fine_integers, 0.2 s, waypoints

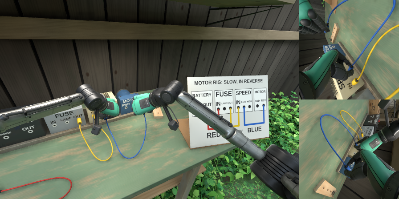R 633 -168 110, 69 -26 -67, 14 96 -23, 4, tips 15 33 125, 16 60 125, 7 45 65, -10 43 58, -21 42 53. L 684 -3 66, 56 34 -75, -22 94 26, 3, tips 15 -35 124, 15 -61 126, 7 -44 65, -10 -43 57, -22 -41 52. Base. Head -18 21. Camera 173 -29 463, 81 -29 -52, -30 -95 6
63344,-16753,11027,528,23296,-3449,418,1477,3323,12451,1559,6008,12502,682,4475,6491,-987,4279,5802,-2135,4152,5273,68422,-280,6573,-1702,24652,4288,251,1524,-3510,12422,1524,-6118,12648,677,-4405,6510,-1035,-4270,5741,-2215,-4090,5214,0,0,0,-3153,3662

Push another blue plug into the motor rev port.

63340,-16758,11034,527,23296,-3450,0,1493,3826,12313,1695,5418,12278,678,4480,6511,-1005,4254,5719,-2098,4154,5286,68544,-526,6781,-1658,24616,4247,0,1624,-4510,12122,1724,-4918,12248,673,-4410,6529,-1042,-4279,5740,-2180,-4086,5220,-1,-2,-2,-3151,3662
